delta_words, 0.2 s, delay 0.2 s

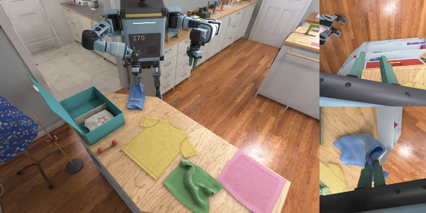R -175 726 992, 0 90 -44, 1 44 90, 6. L 234 577 1006, 1 100 0, 47 0 -88, 32. Base. Camera 818, 0 70 71, 100 0 0

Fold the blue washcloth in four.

R up 23 tipaway 10 close 1 L right 0 B500500500
